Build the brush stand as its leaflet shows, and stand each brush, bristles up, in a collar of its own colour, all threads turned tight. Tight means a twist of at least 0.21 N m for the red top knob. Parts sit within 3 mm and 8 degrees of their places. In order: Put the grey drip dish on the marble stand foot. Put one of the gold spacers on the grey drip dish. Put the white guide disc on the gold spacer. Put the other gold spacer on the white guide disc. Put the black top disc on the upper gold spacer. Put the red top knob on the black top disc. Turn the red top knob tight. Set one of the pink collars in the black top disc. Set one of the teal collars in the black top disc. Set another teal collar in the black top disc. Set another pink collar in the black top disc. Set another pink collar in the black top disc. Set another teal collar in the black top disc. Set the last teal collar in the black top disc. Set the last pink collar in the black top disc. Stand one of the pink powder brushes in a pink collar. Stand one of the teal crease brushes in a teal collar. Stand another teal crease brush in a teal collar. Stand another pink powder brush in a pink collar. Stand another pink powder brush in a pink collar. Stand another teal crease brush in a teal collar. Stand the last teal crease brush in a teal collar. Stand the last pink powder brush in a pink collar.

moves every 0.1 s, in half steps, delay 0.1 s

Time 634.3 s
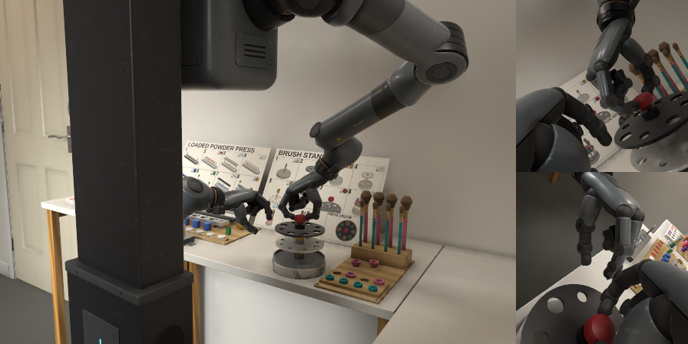C509 R528576528501600500406501533013t517526607i526566609m506545564r487542557e582476457 L502579527551581529440558445021t517479623i526428624m506456575r487460567e394507529

R502502498500564500500e501556418
R501502496500562500500
R501502496500566500500
R500504498500580498500
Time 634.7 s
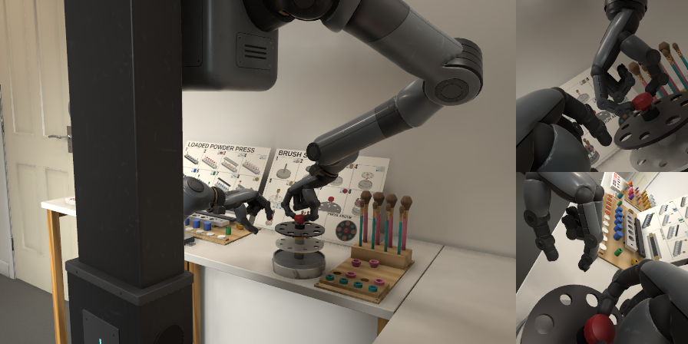C509 R528576528500600499437501578013t516526607i526566609m506545564r487542557e583486441 L503579527551581529440558445021t517479623i526428624m506456575r487460567e394507529

R501504496500592498500
R501502496500602498500
R501502494500608498500
R499504494500612498500
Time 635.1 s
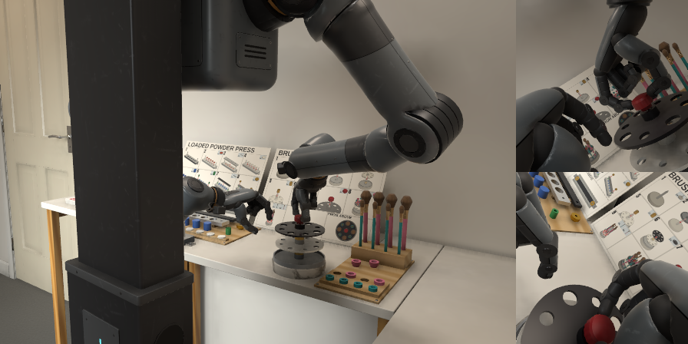C509 R528575528499600500502500600013t516526607i526566609m506545564r487542557e565508422 L503579527551581529440558445021t517479623i526428624m506456575r487460567e394507529

R499504496499612496500e365564500
R497502495498610498500
R497502495498610498500e385534549
R495502497498610498500e411520571
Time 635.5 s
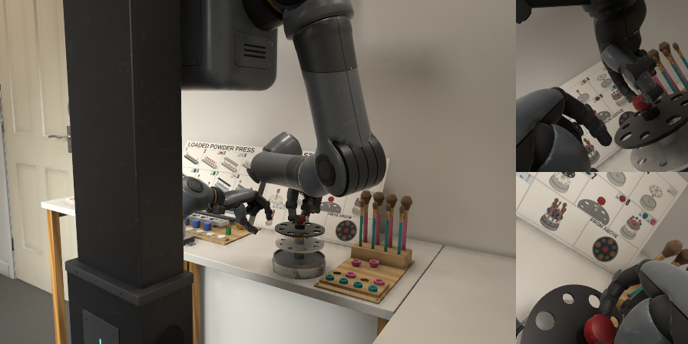C509 R528575527499600502576500565013t516526607i526566609m506545564r487542557e536522420 L502579527551581529440558445021t517479623i526428624m506456575r487460567e394506529

R494502499497602497500t502503499i500495498r500501499
R494500499496570499500t501501500i500498500r500500499
R496500499498534500500t500499500i500501500r500499500
Ri500501500r500499501
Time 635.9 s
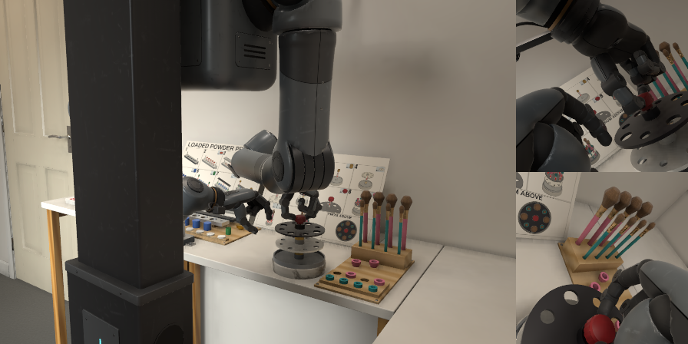C509 R528574527500600502599500511013t516526608i526566609m506545564r486543556e519525433 L502579527551581529440558445021t517479623i526428624m506456575r487460567e394507529

Rt500497500i500502500
Rt500497500i500502500
Rt500495500i500504500
Rt500498500m500500501
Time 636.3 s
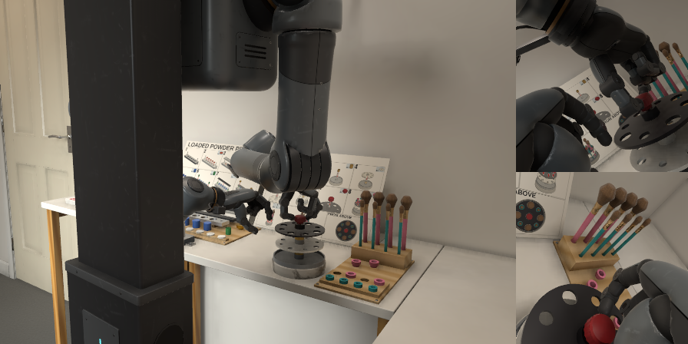C509 R527574527500600502600500506017t516523608i526569609m506545564r487542557e518525435 L503579527551581529440558445021t517479623i526428624m506456575r487460567e394507529

Rt501499500m500499505r500499504
R500500500500478500500m500500506r500499505e528500485
R504500501500438500500m500500506r500499505
R506502499500408500500m500500506r500499505
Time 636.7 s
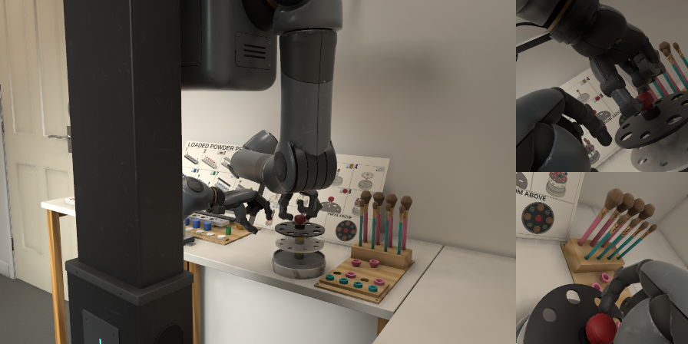C509 R527575528500600502598499520020t517521608i526571609m506544569r487541561e520525434 L502579527551581529440558445021t517479623i526428624m506456575r487460567e394507529

R506500499500398502500m500499505r500500504e603482440
R504500501502398502500r500500503
R501500504502398502500r500500502e613456467
R501500506500398502500
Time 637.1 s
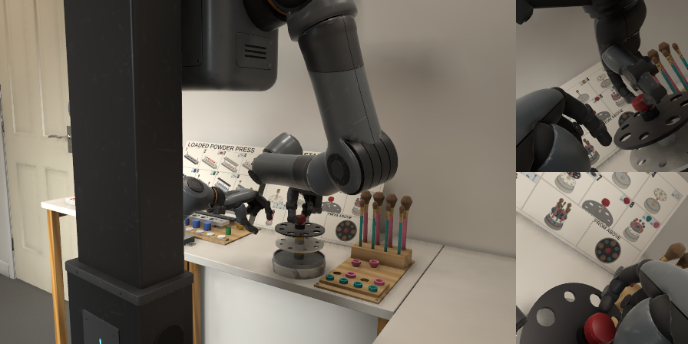C509 R528575527500600501558499581020t517521608i526571609m506543574r487540566e541522421 L503579527551581529440558445021t517479623i526428624m506456575r487460567e394507529

R501498504500398502500
R501498504502398502500e616420529
R499498504502398502500
R501498504502404502500
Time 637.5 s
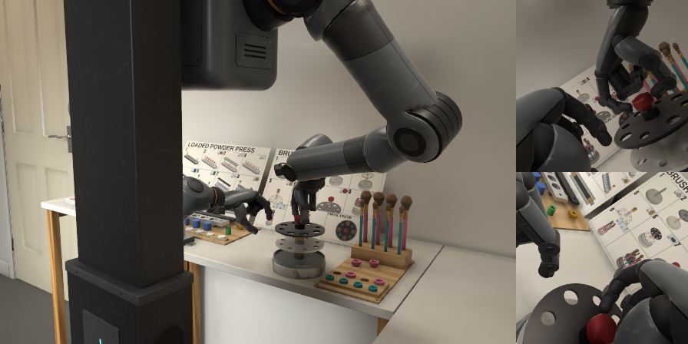C509 R528576528501600500495500600020t517521608i526571609m506543574r487540567e565508422 L502579527551581529440558445021t517479623i526428624m506456575r487460567e394507529

R499498504499416504500
R499498504500422502500
R499498504500434502500
R501498504500446502500
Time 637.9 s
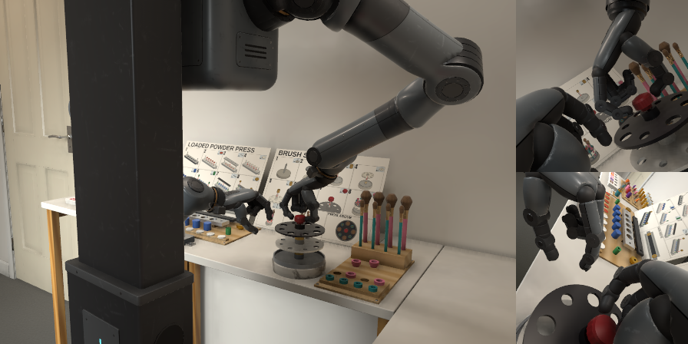C509 R528576527501600500434500575020t517521608i526571609m506543574r487540567e583485441 L503579527551581529440558445021t517479623i526428624m506456575r487460567e394507529

R503498503498452500500e498438577
R502498502498452498500e487492540
R496498499498436500500e480532518
R496498499498414502500
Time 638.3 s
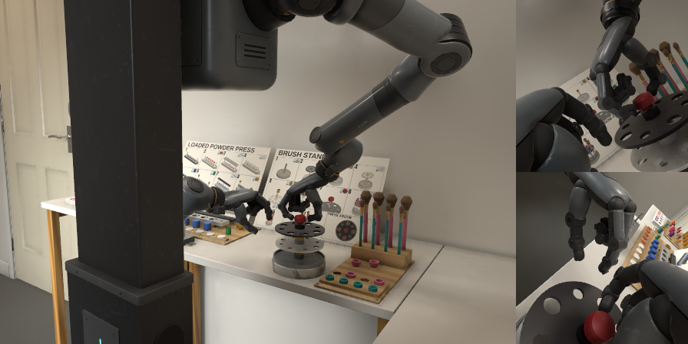C509 R529576528502600500408502539020t517521608i526571609m506543574r487540567e584473457 L502579527551581529440558445021t517479623i526428624m506456575r487460567e394507529

R492498500500402502500
R491498502500400502500
R494498501498398500500e443510576
R496498501498396500500
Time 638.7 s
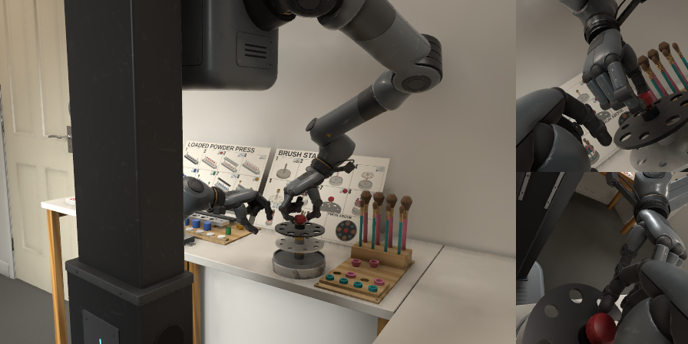C509 R528576527501600500403501477020t517521608i526571609m506543574r487540567e576480466 L503579527551581529440558445021t517479623i526428624m506456575r487460567e394506529

R496498499500398500500e438500569
R497500495500398498500
R499500496500398498500
R501500496500400498500i500499500e452490543
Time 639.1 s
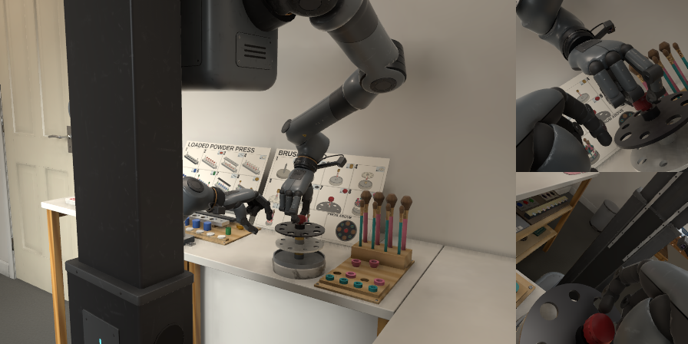C509 R527576527500600500455500411020t517521608i526571609m506543574r487540567e563481481 L503579527551581529440558445021t517479623i526428624m506456575r487460567e394507529

R500500498500398498500t500505500i499495500
R500500498500398498500
R500500498500424498500i499495500e482484519
R500498498500468498500i500500499
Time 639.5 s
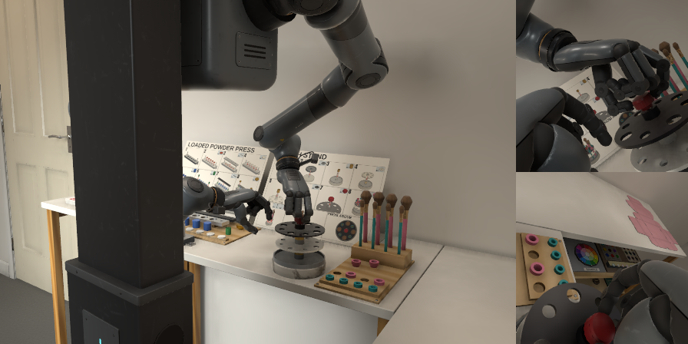C509 R527576526501600499527499404014t517525608i526568610m506543574r487540567e555478488 L502579527551581529440558445021t517479623i526428624m506456575r487460567e394507529

R502500500t500499500i500499499
Ri500497498r500500499
Rt501502499i500494498m500500497r500500497
Rt501504498i499493497
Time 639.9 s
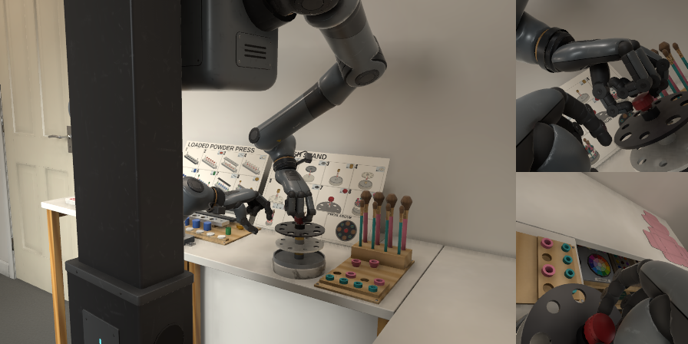C509 R528576526502600499534499406015t517524608i526567609m506543574r487540566e554477489 L503579527551581529440558445021t517479623i526428624m506456575r487460567e394507529

R500500502502510500500m500500497r500500497
R499500504502550500500t501505499i500493498m500500497r500500497
R499498506500588500500m500500497r500500497
R499498506498606500500t501504499m500500497r500500497e528514473
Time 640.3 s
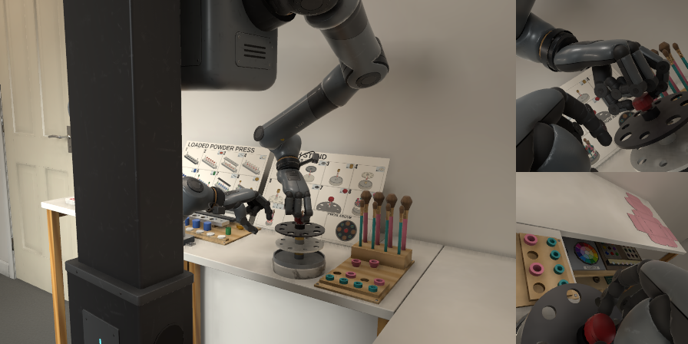C509 R527576527501600500509500400012t517526607i526566609m506543570r487540562e555478488 L502579527551581529440558445021t517479623i526428624m506456575r487460567e394507529

R501500506500608500500m500500497r500500497
R501500506500610500500m500500497e552506456
R503500505500610500500m500500497r500501498
R503500505500610500500e563500436
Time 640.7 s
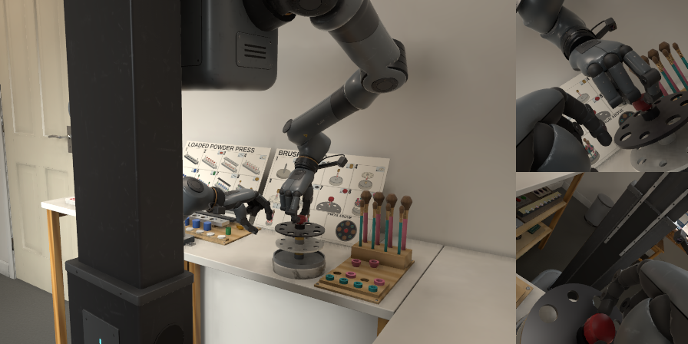C509 R527576527502600500434501425012t517526607i526566609m506544566r487540559e564481480 L503579527551581529440558445021t517479623i526428624m506456575r487460567e394507529

R505500505500608502500m500501498r500501498
R505500503500608502500e559490425
R506500501500606500500
R506500501502590500500m500501499r500502499
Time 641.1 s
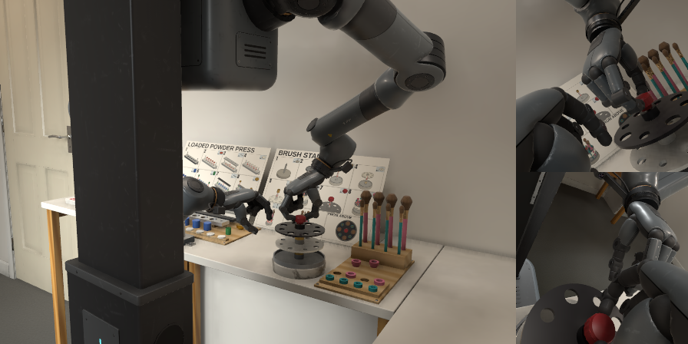C509 R528576528501600499400501497012t517526607i526566609m506544564r487541557e577480465 L503579527551581529440558445021t517479623i526428624m506456575r487460567e394507529

R506502499502574500500e529476461
R506502499500568500500e522482466
R504502499500564500500e516512446
R502500498502560502500e503554419
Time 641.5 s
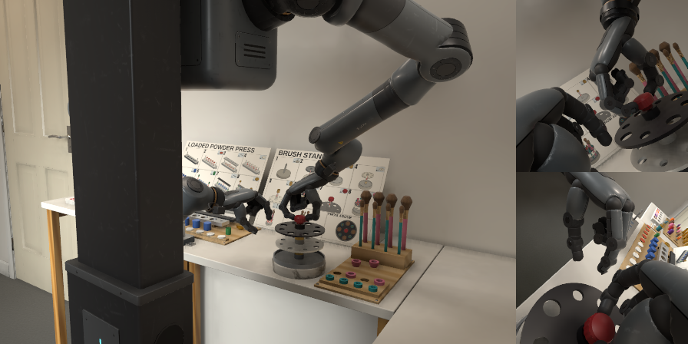C509 R528576528502600499411502546013t517526607i526566609m506545563r486543556e583475455 L502579527551581529440558445021t517479623i526428624m506456575r487460567e394506529

R500500498502560502500
R500502498502562500500
R500502498500576498500
R501502496500592498500
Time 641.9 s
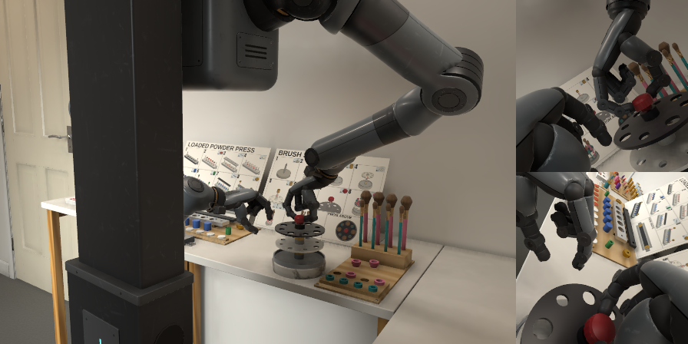C509 R528576528500600499447501585013t517526607i526566609m506545563r486543556e581490437 L503579527551581529440558445021t517479623i526428624m506456575r487460567e394507529

R501500496502604498500
R501500496500608498500
R501502494500610498500e365582469
R499502496501612496500
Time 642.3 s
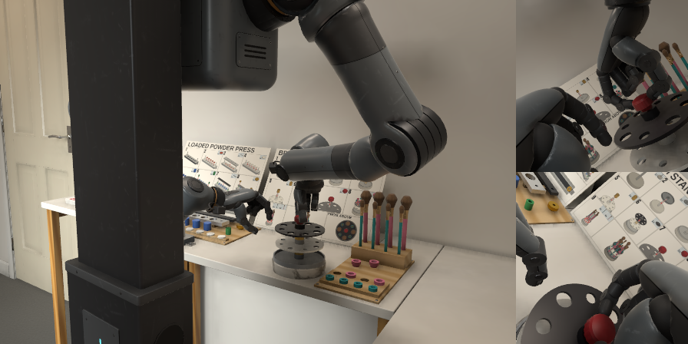C509 R528575528499600500521500598013t517526607i526566609m506545563r486543556e558513419 L503579527551581529440558445021t517479623i526428624m506456575r487460567e394507529

R497502495501610496500e373550522
R497500495500610498500e388534545
R497500497498612500500e412520569
R496500499498606498500t501503499i500494498
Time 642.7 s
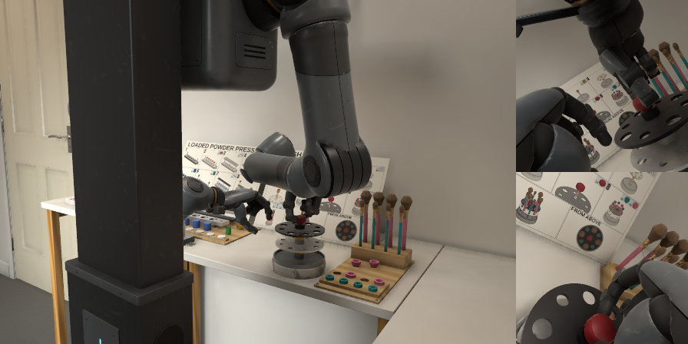C509 R528575527499600502587500550013t517526607i526566609m506545563r486543556e531524423 L502579527551581529440558445021t517479623i526428624m506456575r487460567e394507529

R496498499498574498500t500501499i500498499
R496498499498536500500t501500500i500501500
R498500500t500499500i500501500
Rt500497500i500501500
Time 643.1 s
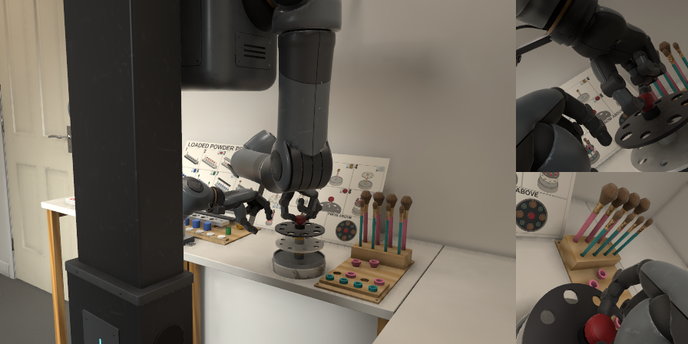C509 R527575527500600501600500508013t516526607i526567609m506545563r486543556e519525434 L502579527551581529440558445021t517479623i526428624m506456575r487460567e394507529

R500500500500500498500t500497501i500502500
Rt500495501i500504500
R498500500500500500500t500497500
Rt501498499m500499505r500498504
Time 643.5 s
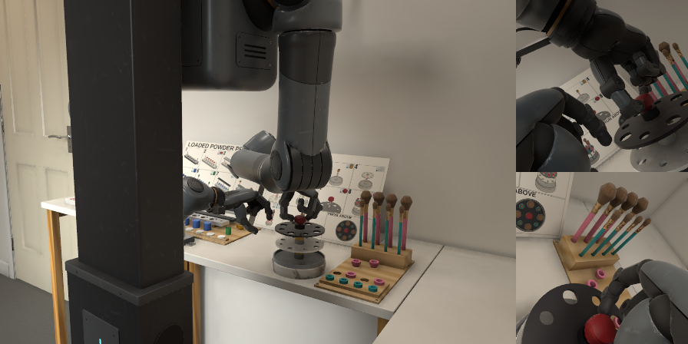C509 R527575527501600501600499506020t516521608i526570609m506545563r486543556e518525435 L503579527551581529440558445021t517479623i526428624m506456575r487460567e394507529

R502500500500482500500t501500499m500498507r500497506e523500487
R504500501500440500500i500501500m500498507r500498507
R506500501500410500500m500500506r500499506
R504500501502400502500m500500505r500500505e605482441
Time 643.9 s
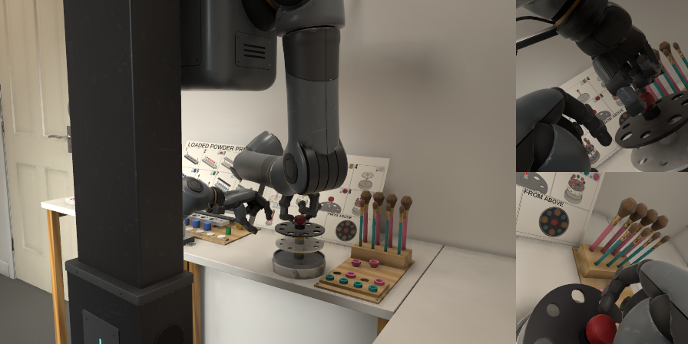C509 R527575528501600501596499526020t517521607i526571609m506543570r487540562e524525431 L502579527551581529440558445021t517479623i526428624m506456575r487460567e394507529

R504500501502398502500
R503500503500396500500m500500502
R501498504500396500500e616444482
R501498504502398502500
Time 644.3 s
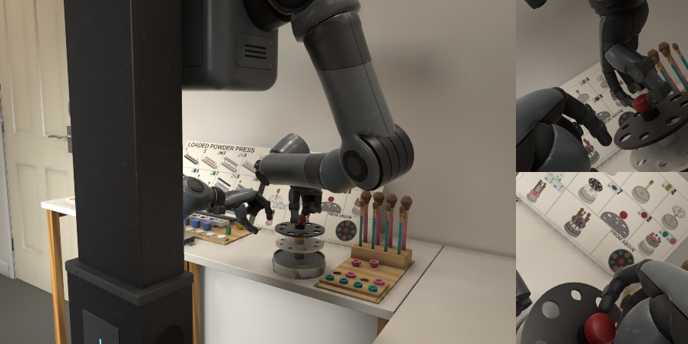C509 R528576527501600500543499590020t517521607i526572609m506543575r487540566e546519420 L503579527551581529440558445021t517479623i526428624m506456575r487460567e394507529

R501500504501398504500
R499500506499398504500
R499498506500404502500e603394583
R501498504500416502500
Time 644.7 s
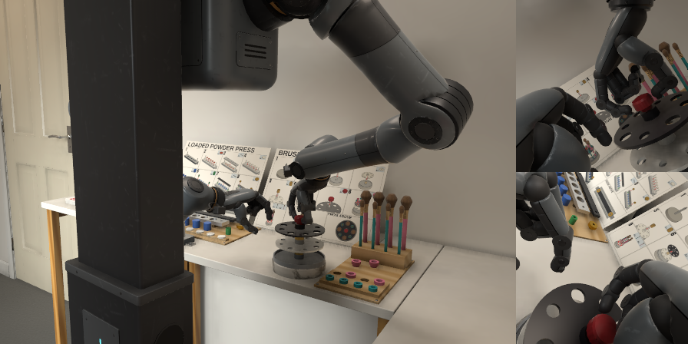C509 R528576528501600500467500595020t517521607i526572609m506543575r487540567e571503426 L503579527551581530440558445021t517479623i526428624m506456575r487460567e394507529

R501498504500424502500
R499496504500434502500
R502496502500446502500
R504498501500454500500e497432581
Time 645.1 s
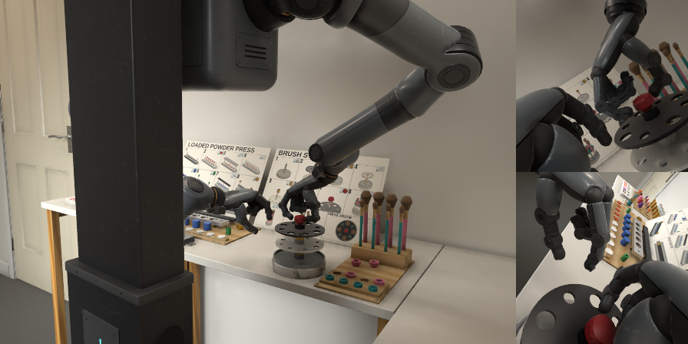C509 R528577528501600500423501564020t517521607i526572609m506543575r487540567e584479448 L503579527551581529440558445021t517479623i526428624m506456575r487460567e394507529

R502500502498456500500e490484535
R496498499498450500500e486530507
R496498499498428500500e476552509
R496498499500406502500
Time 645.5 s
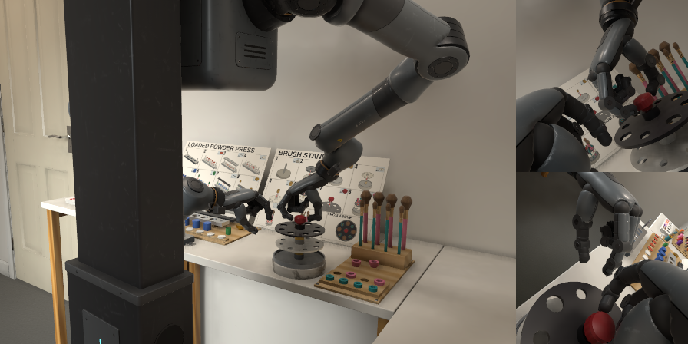C509 R528577527502600500405502531020t517521607i526572609m506543575r487540567e583474458 L502579527551581529440558445021t517479623i526428624m506456575r487460567e394507529

R494498501500398502500
R493500503500398500500
R493500503498398500500e439504577
R496498499498398498500
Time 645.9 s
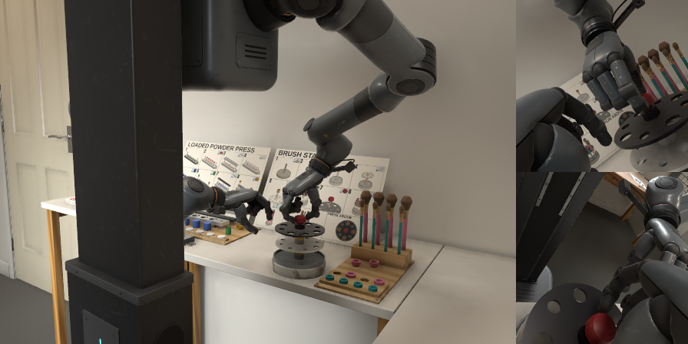C509 R527576528500600500410500457020t517521607i526572609m506543575r487540567e574482468 L503579527551581529440558445021t517479623i526428624m506456575r487460567e394507529

R498498498500398498500e439494565
R501500496500398498500
R501500496500398498500
R500500498500398498500t501503500i500496499e457486538
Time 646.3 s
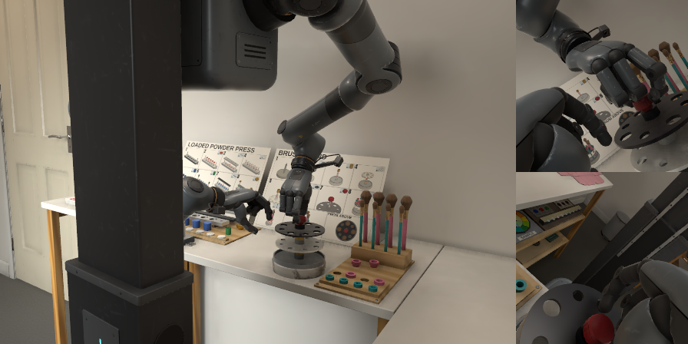C509 R527576527500600499465500406020t517521607i526572609m506543575r487540567e561481482 L502579527551581529440558445021t517479623i526428624m506456575r487460567e394507529

R502500498502398498500t500505500i499495499
R502500498502408498500i499495500
R502500498500446498500i500495500
Ri500501500
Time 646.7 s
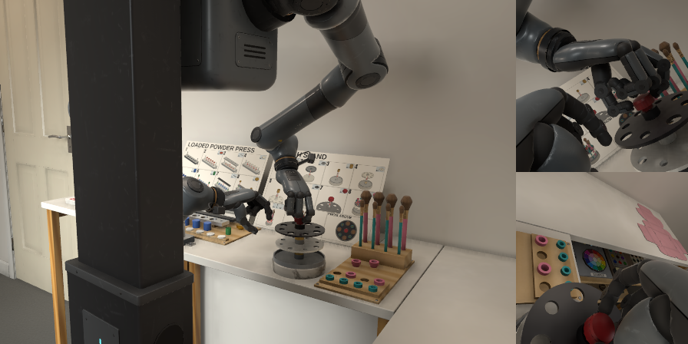C509 R527576526501600500534499406014t517525607i526568609m506543575r487540567e555478488 L502579527551581529440558445021t517479623i526428624m506456575r487460567e394507529

R502502500500498498500t500498500i500499499
Rt501500500i500497499m500500499r500500499
R500500502500510500500t501503499i500494498m500500497r500500497
R500500502500548500500t501503499e505504495
